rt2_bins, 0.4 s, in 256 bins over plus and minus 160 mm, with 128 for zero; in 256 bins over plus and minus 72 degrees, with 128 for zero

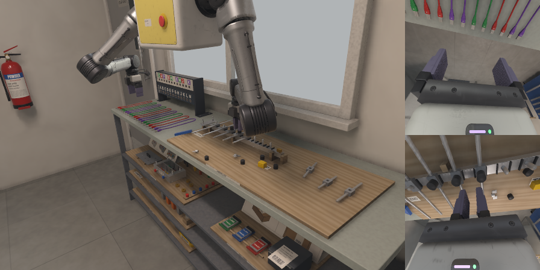R 214 -92 911, 0 0 -100, -2 -100 0, 17. L 39 569 991, 0 0 -100, 0 -100 0, 94. Base. Camera -559 -888 1337, 54 75 -38, 80 -60 -6

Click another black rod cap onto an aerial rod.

0 85 78 117 128 128 128 179 128 128 128 128 128 128 0 128 128 128
